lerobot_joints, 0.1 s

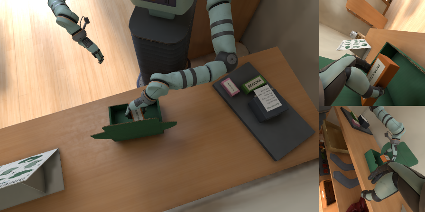R joints 20 65 -11 133 101 -77 7, 385 -207 152, 12 6 -99, 44 89 10, 29, tips 13 18 105, 18 60 105, 3 60 105. L joints 65 40 -52 91 73 -63 16, 592 58 130, 26 4 -97, -54 83 -11, 44, tips 14 -11 104, 17 -68 105, 3 -68 105. Torso joints 247. Base. Camera 822 256 983, -32 -13 -94, -29 96 -3
{"right_j1.pos": 19.6, "right_j2.pos": 64.8, "right_j3.pos": -10.6, "right_j4.pos": 132.6, "right_j5.pos": 100.6, "right_j6.pos": -76.7, "right_j7.pos": 6.5, "right_grip.pos": 36, "right_thumb_x.pos": 12.6, "right_thumb_y.pos": 18.4, "right_thumb_z.pos": 104.9, "right_index_x.pos": 17.7, "right_index_y.pos": 60.2, "right_index_z.pos": 105.0, "right_middle_x.pos": 3.0, "right_middle_y.pos": 60.1, "right_middle_z.pos": 105.5, "left_j1.pos": 65.1, "left_j2.pos": 40.3, "left_j3.pos": -52.1, "left_j4.pos": 90.7, "left_j5.pos": 73.2, "left_j6.pos": -63.3, "left_j7.pos": 16.0, "left_grip.pos": 55, "left_thumb_x.pos": 13.9, "left_thumb_y.pos": -11.3, "left_thumb_z.pos": 104.4, "left_index_x.pos": 17.1, "left_index_y.pos": -67.8, "left_index_z.pos": 105.2, "left_middle_x.pos": 3.1, "left_middle_y.pos": -68.1, "left_middle_z.pos": 105.3, "t1.pos": 246.8, "forward.pos": 0.0, "left.pos": 0.0, "turn_left.pos": 0.0}

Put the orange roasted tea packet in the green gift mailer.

{"right_j1.pos": 19.6, "right_j2.pos": 64.8, "right_j3.pos": -10.5, "right_j4.pos": 132.6, "right_j5.pos": 100.6, "right_j6.pos": -76.7, "right_j7.pos": 6.5, "right_grip.pos": 36, "right_thumb_x.pos": 12.7, "right_thumb_y.pos": 18.4, "right_thumb_z.pos": 105.0, "right_index_x.pos": 17.7, "right_index_y.pos": 59.5, "right_index_z.pos": 105.0, "right_middle_x.pos": 3.0, "right_middle_y.pos": 60.3, "right_middle_z.pos": 105.5, "left_j1.pos": 68.2, "left_j2.pos": 31.2, "left_j3.pos": -53.5, "left_j4.pos": 77.0, "left_j5.pos": 76.4, "left_j6.pos": -57.7, "left_j7.pos": 2.3, "left_grip.pos": 37, "left_thumb_x.pos": 14.9, "left_thumb_y.pos": -31.3, "left_thumb_z.pos": 100.5, "left_index_x.pos": 17.6, "left_index_y.pos": -54.6, "left_index_z.pos": 103.3, "left_middle_x.pos": 3.3, "left_middle_y.pos": -60.3, "left_middle_z.pos": 103.3, "t1.pos": 246.8, "forward.pos": -0.1, "left.pos": 0.2, "turn_left.pos": 0.0}
